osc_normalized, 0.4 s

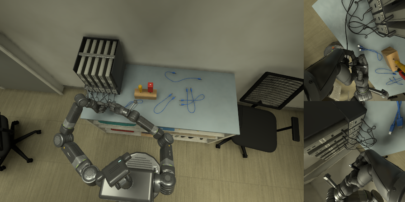R 545 240 218, 13 86 49, 41 40 -82, 12, tips 18 28 106, 17 66 108, 6 43 74, -10 41 66, -21 39 60. L 523 226 203, 12 -91 -39, 7 -38 92, 0, tips 17 -40 105, 25 -53 107, 6 -45 63, -11 -43 56, -22 -42 51. Base. Camera 157 -118 1354, 35 3 -93, 9 -100 1

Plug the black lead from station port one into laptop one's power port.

[0.000, 0.000, 0.000, 0.000, 0.000, 0.000, 0.86, -0.002, 0.030, 0.000, 0.007, -0.030, 0.001, 0.000, 0.000, 0.000, 0.000, 0.000, 0.000, 0.000, 0.000, 0.000, 0.006, -0.007, -0.007, 0.005, 0.004, -0.003, 1.00, 0.000, 0.000, 0.000, 0.000, 0.000, 0.000, 0.000, 0.000, 0.000, 0.000, 0.000, 0.000, 0.000, 0.000, 0.000, 0.000, 0.000, 0.000]
